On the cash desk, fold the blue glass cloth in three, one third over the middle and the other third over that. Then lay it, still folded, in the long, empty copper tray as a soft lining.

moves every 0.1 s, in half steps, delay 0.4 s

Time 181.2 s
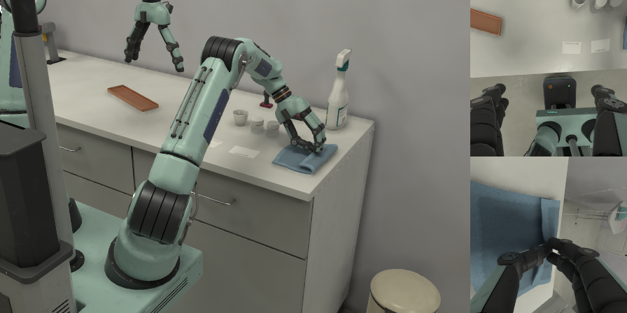C528 R567681613556577468567436462000t500493677i515507679m485507678e496596559 L444620634500600500585500448152t500592677i515409678m485409678e371567586

R484478510508500512500t500496500i500505500m500504500
R486478508514500524500i500503500m500504500
R490478504518496532500t500497500i500504500m500504500
R496478504520490538500t500498500i500502500m500502500
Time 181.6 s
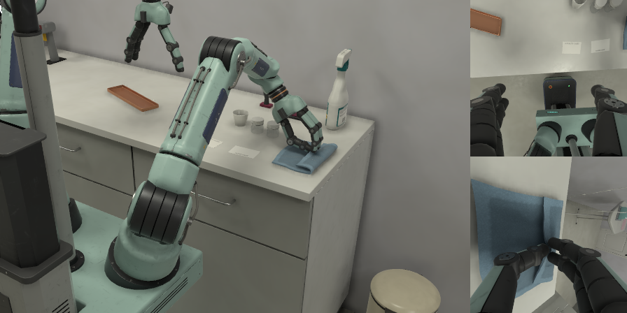C528 R565681615555577468567436462000t500489676i515508678m485509678e495595560 L444620634500600500585500448152t500592677i515409678m485409678e371567586

R498482500514472538500t500497500i500504500m500503500
R500486498506450534500i500502500
R500490498500432526500t500497500i500503500m500504500
R502494498498426522500t500494500i500506500m500506500
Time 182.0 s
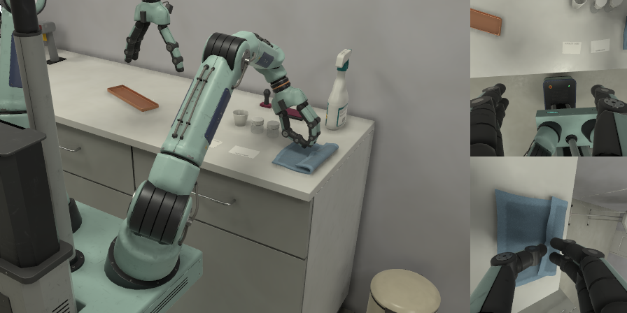C528 R561676617544586475576450458005t500486676i515512678m485513678e499592554 L444620634500600500585500448152t500592677i515409678m485409678e371567586

R502496498496424520500t500498500i500503500m500502500
R504496496496424520500t500496500i500505500m500504500e540504468
R504496498496426520500t500499500i500501500m500501500e552514468
R506496498496428518500t500496500i500504500m500505500e554522472
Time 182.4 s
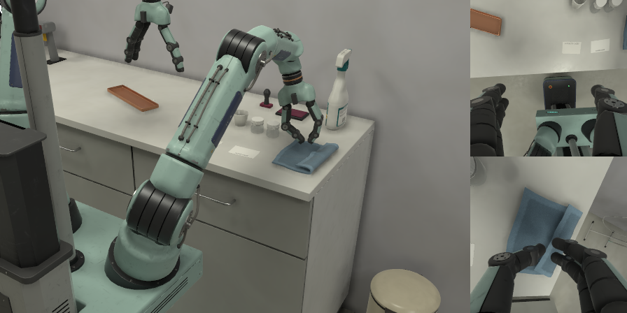C528 R560673617527596490595472485010t500483677i515515678m485516678e508588544 L444620634500600500585500448152t500592677i515409678m485409678e371567586

R504496498496432516500t500493500i500507500m500507500
R502496500496434516500t500499500i500501500m500501500
R502496500496430514500t500497500i500503500m500503500e530526498
R504500500496428512500t500496500i500504500m500504500
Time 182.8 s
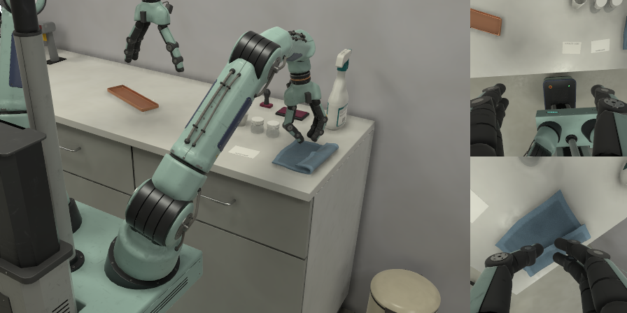C528 R561673617515599499591486538019t500479677i515520678m485520678e516589537 L444620634500600500585500448152t500592677i515409678m485409678e371567586

R504504498496424510500t500496500e526526500
R500504500498418506500t500494500i500507500m500507500
R500504500500414502500t500499500i500502500m500502500e518514494
R498506500500414500500t500496500i500504500m500504500
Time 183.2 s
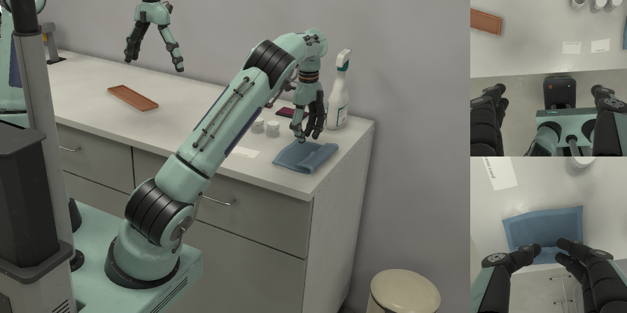C528 R561672617505600501562497578026t500475677i515523678m485523678e523593535 L444620634500600500585500448152t500592677i515409678m485409678e371567586

R500508500500414500500t500498500i500501500m500501500e514512494
R500506500500414500500t500496500i500503500m500503500e516512494
R500504500500414500500t500499500i500501500m500501500
R500504500500414500500t500498500i500503500m500503500
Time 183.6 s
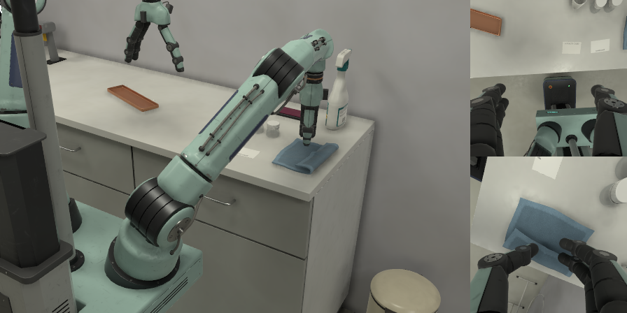C528 R561672617500600500516500599037t500470677i515529678m485529678e528597535 L444620634500600500585500448152t500592677i515409678m485409678e371567586

R498506500500418500500
R500506500500438500500
R500504500500458500500t500499500
R500502500500478500500
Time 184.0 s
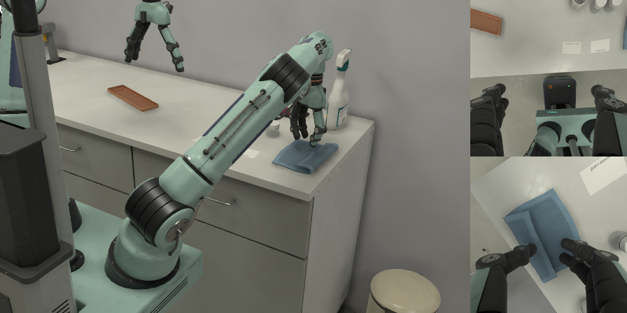C528 R561674617500600500448500585043t500466677i515532678m485532678e531599533 L444620634500600500585500448152t500592677i515409678m485409678e371567586

hold
hold
R498508498
R494518496498502498500
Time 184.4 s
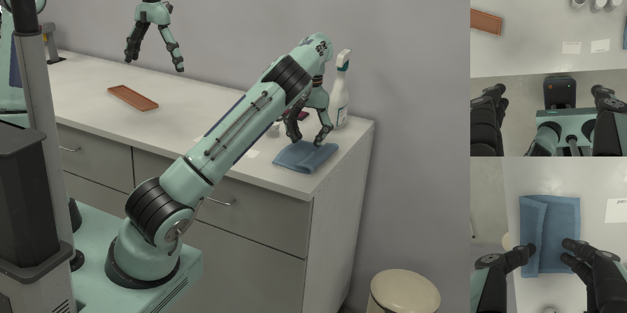C528 R561675617500600500415500553046t500465677i515534678m485534678e531600533 L444620634500600500585500448152t500592677i515409678m485409678e371567586

R490532494498504496500
R488540494498504496500e508506494
R492538496498504496500
R498528498500506498500
